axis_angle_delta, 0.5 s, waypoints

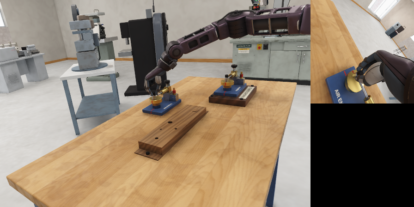R 659 -327 92, 3 -2 -100, 100 6 3, 9, tips 12 28 105, 20 48 105, 4 51 106, -8 36 47, -18 35 43. Camera 504 569 379, 16 -92 -35, -99 -13 -10

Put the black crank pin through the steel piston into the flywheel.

position: -0.1 0.0 3.3; gripper: 3.6; thumb: 0.0 -1.3 0.0; index: 0.0 1.6 0.0; middle: 0.1 1.2 0.0; ring: 0.0 -0.2 0.5; little: 0.0 -0.3 0.4
